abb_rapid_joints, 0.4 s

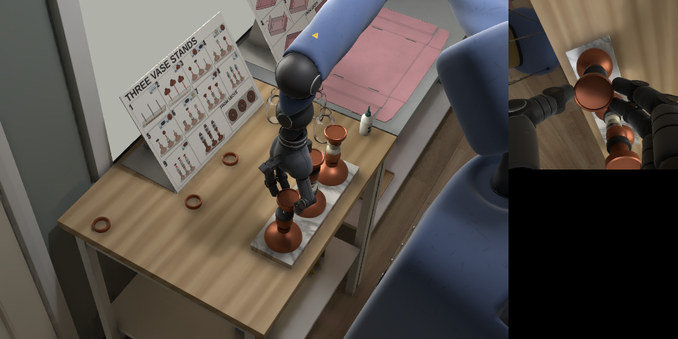R joints 113 26 -121 133 -62 2 -162, 531 -80 177, -1 0 -100, 99 -12 -1, 48, tips 0 -36 176, 15 34 178, -15 34 178. Torso joints 767. Base. Camera -179 660 1399, 50 -45 -74, -66 -75 1
MoveAbsJ [113.0,26.2,-120.8,132.9,-61.6,2.2,-161.8], vmax, fine, tool0;
g_MoveTo 47.8;
Set_thumb [0.0,-36.4,176.2];
Set_index [15.2,34.1,177.8];
Set_middle [-15.2,33.6,178.1];
Set_torso [767.3];
Set_base [0.0,0.0,0.0];

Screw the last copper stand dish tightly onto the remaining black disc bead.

MoveAbsJ [111.8,25.6,-121.0,132.2,-61.1,0.9,-165.4], vmax, fine, tool0;
g_MoveTo 32.9;
Set_thumb [0.0,-27.5,174.3];
Set_index [15.2,27.9,176.6];
Set_middle [-15.2,26.9,176.5];
